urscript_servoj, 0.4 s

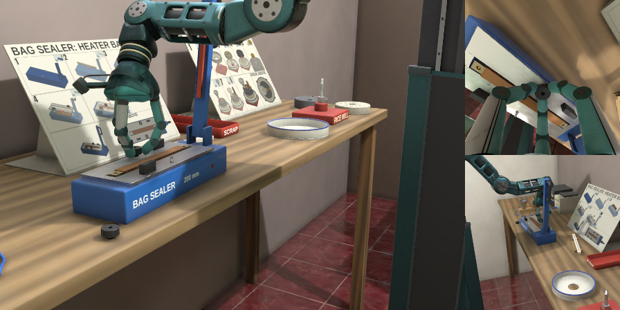R joints 51 30 62 40 -97 84, 419 -305 83, 0 0 -100, -66 -75 0, 22, tips 0 -19 152, 17 10 152, -16 9 152. Torso joints 807. Base. Camera 676 640 326, -42 -87 -26, -90 44 0
servoj([0.8842, 0.5168, 1.0809, 0.6916, -1.6934, 1.4576])
rq_move(217)
set_thumb([0.000, -0.019, 0.152])
set_index([0.017, 0.010, 0.152])
set_middle([-0.016, 0.009, 0.152])
set_torso([0.807])
set_base([0.000, 0.000, 0.0000])

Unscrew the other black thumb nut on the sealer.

servoj([0.8430, 0.6945, 0.7553, 0.5226, -1.9193, 0.8824])
rq_move(241)
set_index([0.016, 0.009, 0.152])
set_middle([-0.015, 0.009, 0.152])
set_base([0.000, 0.000, 0.0005])
